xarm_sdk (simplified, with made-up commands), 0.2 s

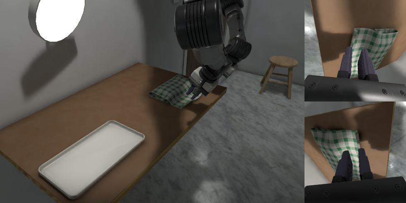R -95 49 833, 42 -25 -87, -74 45 -50, 16. L 6 216 833, 42 -26 -87, 75 -44 50, 16. Base. Camera 66 1076 1308, 10 -85 -52, -99 -12 0
right.set_servo_cartesian([-94.9, 48.5, 832.7, -150.3, 0.1, -121.1])
right.set_gripper_position(143)
left.set_servo_cartesian([5.9, 215.8, 833.1, 150.2, 0.4, 59.3])
left.set_gripper_position(140)
base.move(0.0, 0.0, 0.0)

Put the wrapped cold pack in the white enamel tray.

right.set_servo_cartesian([-96.7, 49.3, 838.0, -150.2, 0.1, -121.1])
left.set_servo_cartesian([3.6, 216.6, 837.2, 150.1, 0.3, 59.3])
base.move(-0.1, -0.1, 0.0)
